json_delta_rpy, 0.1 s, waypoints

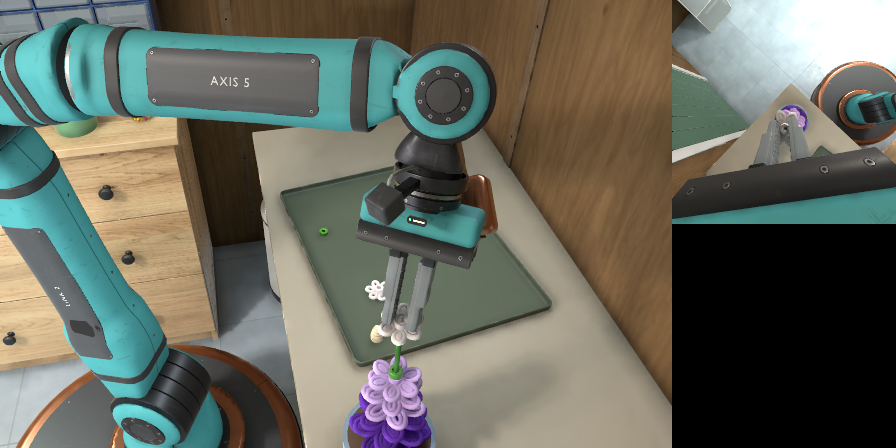R 336 -325 306, -29 -30 -91, -71 71 -1, 14. Camera 129 -660 785, 28 68 -67, 93 -38 -1

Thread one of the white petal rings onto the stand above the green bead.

{"arm": {"position": {"x": 0.3, "y": 0.5, "z": -59.1}, "rotation": {"roll": 0.0, "pitch": -0.1, "yaw": 0.0}, "grip": 0.12}}
